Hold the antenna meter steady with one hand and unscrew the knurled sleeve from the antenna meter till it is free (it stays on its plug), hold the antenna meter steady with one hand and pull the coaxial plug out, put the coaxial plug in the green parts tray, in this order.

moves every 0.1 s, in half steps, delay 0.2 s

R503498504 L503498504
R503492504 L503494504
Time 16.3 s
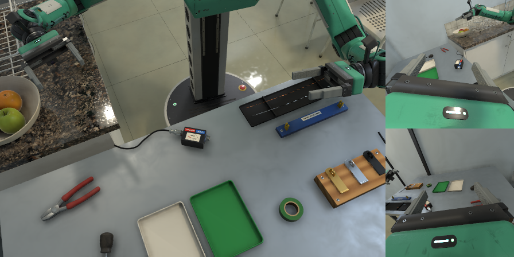C558 R408649386561508421421505439110e377684514 L559656378401507488492544590110e630701462

R500480502e498482498 L500482502e500484498
R500466502e500466498 L500466502e498466498
R503454504e500456498 L503452504e500454498
R503444504e495452497 L503446504e501452496
R502446502e495452495 L503446504e501454496
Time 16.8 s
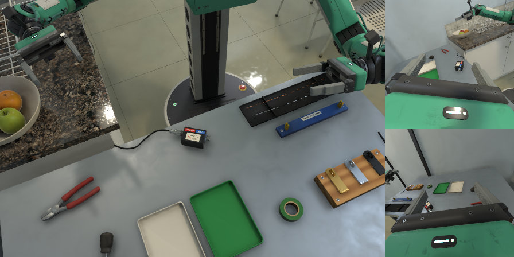C558 R408644386561508421421506439110e377680514 L559651378401507488492544590110e630698462

R500456502e498456498 L500456502e500458498
R501458504e500460500 L500460502e498460498
R501458504e500460500 L501458504e498460500
R503456504e500458498 L503456504e500458500
R503460504e500460498 L503460504e500460500
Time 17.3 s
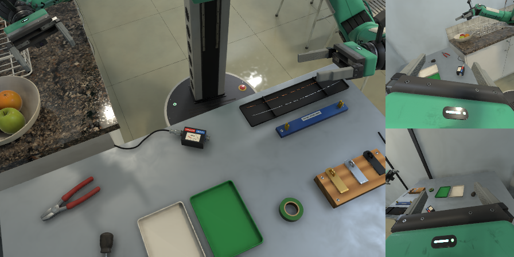C558 R408631386561508421421506439110e376668513 L559638378401507488492544590110e630685461

R502468502e502464502 L502470502e498464502
R500484502e504478501 Le497480505
hold
hold
hold
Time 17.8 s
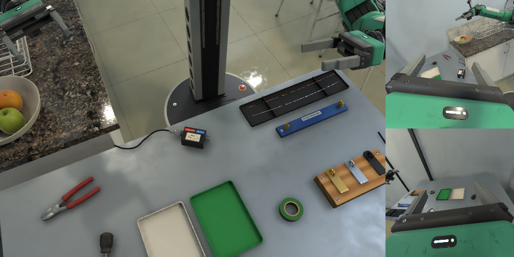C558 R408625386561508421421506439110e377659514 L559631378401507488492544590110e630676462

hold
hold
R505498503
R508502499500498500500
R513508494502496498500
R521512489503494495500e499512478
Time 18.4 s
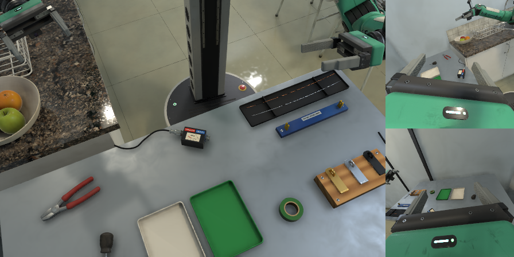C558 R408625386561508421421506439110e377659514 L559631378401507488492544590110e630676462

R530518486503490494500e500518470
R538522481505488493500e499518464
R545528478507486493500e498518458
R555530474507484493500e499518452
R563532473507482493500e499518446
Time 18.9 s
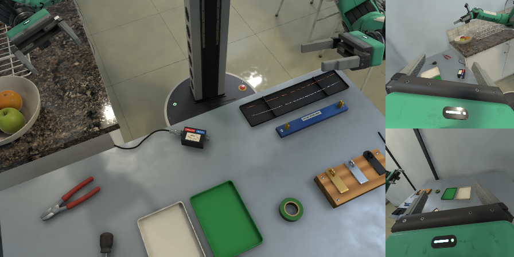C558 R416630381568507427427512433110e377662508 L559631378401507488492544590110e630676462

R571536474509480495500e500516439
R579538475511476494500e501516433
R586538476512474496500e500512429
R592538479512474498500e500508427
R595540483512474500500e503506423
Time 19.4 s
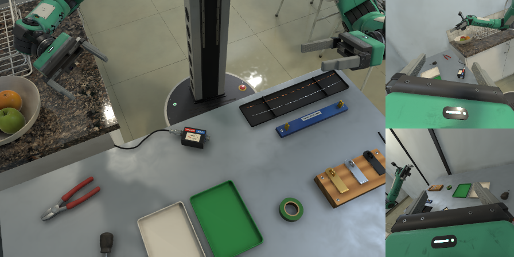C558 R434640373582508443443523421110e377668492 L559631378401507488492544590110e630676462

R597542487513472504500e503500421
R596544493513470506500e503494419
R593544499511472509500e501488421
R587546502512472511500
R580548507512472514500
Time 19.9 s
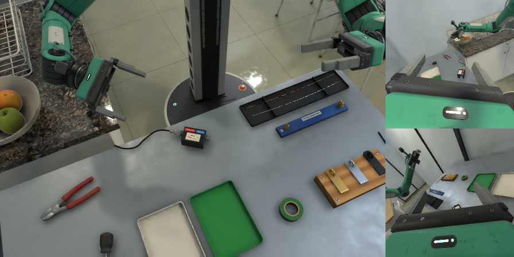C558 R460652368593515468464532412110e378669472 L559631378401507488492544590110e630676462

R570552510512474516500e502472427
R558554514513476518500e501466431
R547554516513478520500e501464435
R534556515511480523500e500464441
R523556517511482525500e501464447
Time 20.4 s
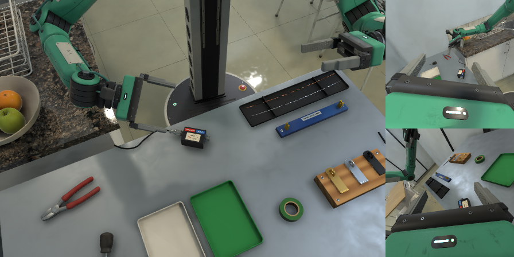C558 R479667369595530494482539410110e378663453 L559631378401507488492544590110e630676462

R510554515510484525500e499462452
R500552514509486523500e498462458
R492552513509490523500e499464464
R484548512509492523500e500466470
R479542511507492521500e498466474
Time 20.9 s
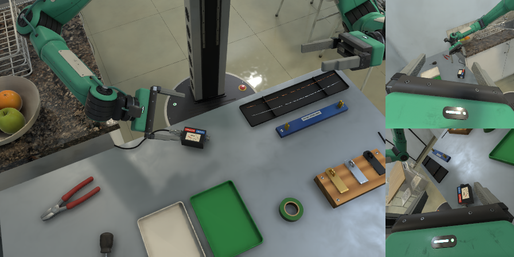C558 R483682372586549512486545412110e377653439 L559631378401507488492544590110e630676462

R477536509507494519500e499470478 L501498504
R475534508506496517500e500474482
R473528506506496515500e500478484
R475522506504498514500e500482488
R478518505504498512500e499486492
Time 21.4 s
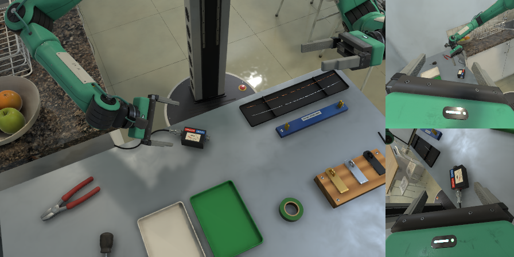C558 R476694374575563521483549415110e376643433 L559631378401507488492544590110e630676462

R483514506503498508500e501490492
R488510504501500506500e501494494
R494504503501500504500
hold
L503498504
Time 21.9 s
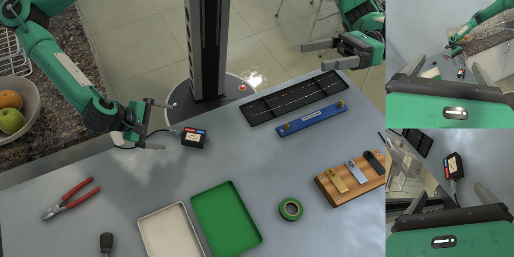C558 R471698375569568524480550416110e375639432 L559631378401507488492544590110e630676462

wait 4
R503496504
R503496506
hold
hold
hold
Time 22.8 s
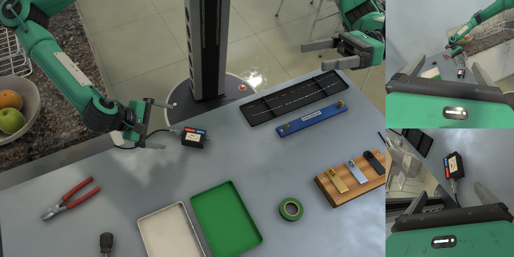C558 R471698375569568524480550416110e375639432 L559631378401507488492544590110e630676462

R500498502500500500460 L490510501501500496500
R500496502500500502460 L476526499505500489495
R500496502500500502460 L455546496507502481500
R500498502498500500460 L440562492509502475497
R501500504500500500472 L432568491510502470500
R501498504500500500500 L430570492512502470496
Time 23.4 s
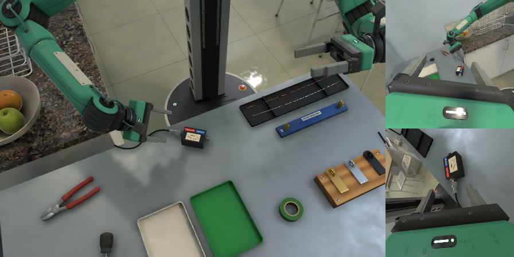C558 R471698375569569524480550416069e375639432 L554637377402515489496541591105e630676461

L430570492512502470500
L432570491510502468496
L432568491510502468500
L434568491510500470497
R502498502 L432568491512502470500
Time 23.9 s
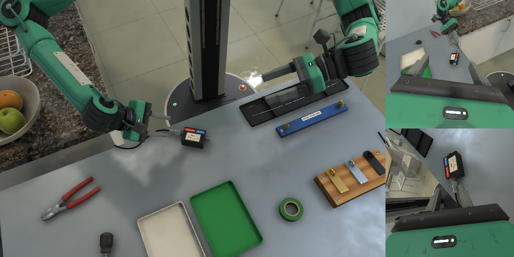C558 R471698376569568524480550416041e375639432 L534657374410543495509531594094e625672452

L434568491512502468496e445484453
L434568493510502468500
L435570495510502470497
L437570495510502470500
L439570496510500470497
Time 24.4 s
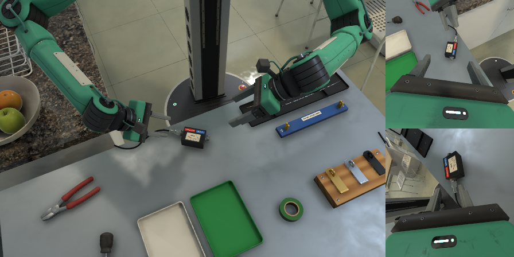C558 R471698375569568524480550416041e375639432 L515676372426567502519518597087e612668440

L445568499510500470500
L454560502509502475500
L470544504506502483500
L485526506503500490500
L495512505501500494500
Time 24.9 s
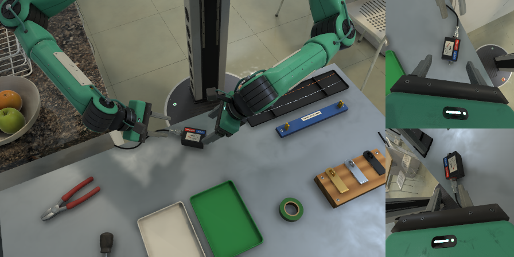C558 R471698375569568524480550416041e375639432 L499695371447584510523503597081e594663431

hold
hold
hold
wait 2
L503496506
hold
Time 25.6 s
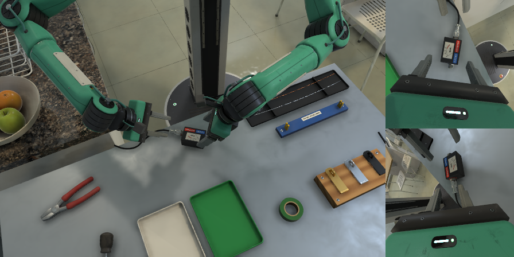C558 R471698375569568524480550416041e375639432 L497699371452587512524500597081e590662430

hold
hold
R509516505500500500496 L493516505500500500493
R519534507500500500490 L483534506500500500484
R530548510 L475550510
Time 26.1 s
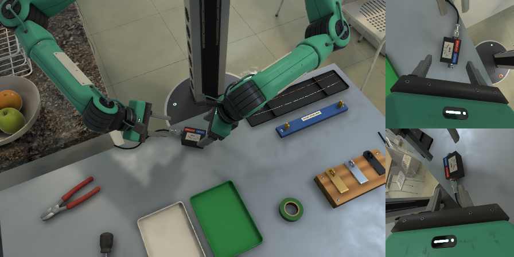C558 R471698375569568524480550416041e375639432 L497699371452587512523500597081e591662430

R534550511 L473552508500502502497e465522511
R530538512 L479542509
R519520509 L487524508498500500500
R511508507 L495508505
R505500503500500500497 L501502504
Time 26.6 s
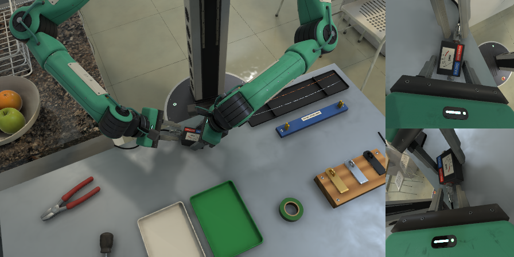C558 R479710377569568524480550416031e379646430 L491712373451586513524500597062e584667432

hold
L502498502500500500460
L502498502500500500460
L500498502500500500460
L500498502500500500490
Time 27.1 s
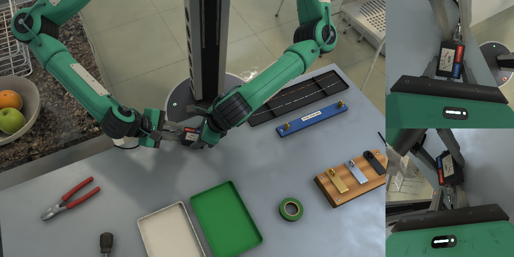C558 R479711378569568524480550416031e380647429 L490713373451586512524500597050e584667433

L500498502500500500490
L501498504500500500490
hold
hold
L502498502
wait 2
R500498502498500500473
hold
R503498504500500500500
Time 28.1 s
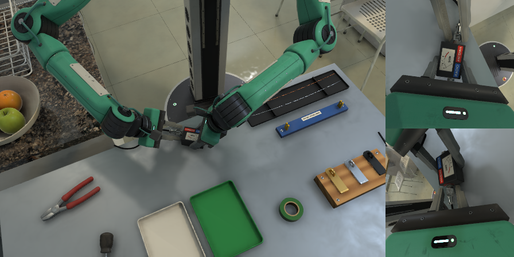C558 R479711378569568524480550416028e380647429 L490713373451586512524500597050e584667433

hold
R501498504492500501500
R501500504478500505500
R501500504465498509500
R501500504453498511500
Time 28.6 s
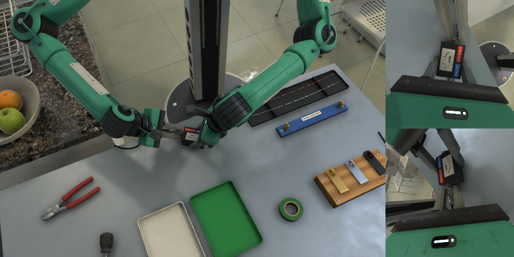C558 R479711378569569522480548415017e379646430 L490713373451586512525500597050e584667433

R501500504445500512500
R499502504443500514500
R499502504443498514500
R499502504445498514500
R501502506445498514500e491522534
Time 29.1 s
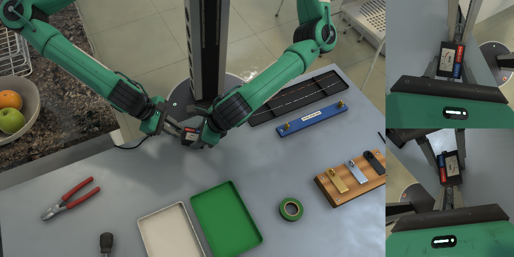C558 R479711378561579489477505403017e373640435 L490713373451586512525500597050e584667433

R501502506445498514500
R501500506453500511500
R501500506469500506500
R501500504482498504510e503524520
R501500504492498503507
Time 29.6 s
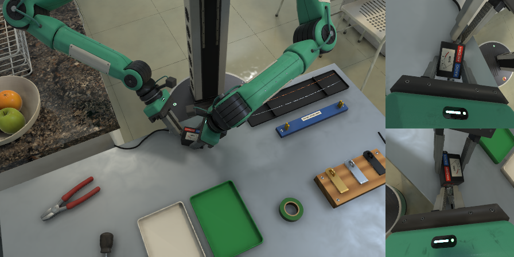C558 R479711378552570451479454414017e371645444 L490713373451586512525500597050e584667433

hold
hold
hold
hold
R502500500523500495500
R502500500547502489500
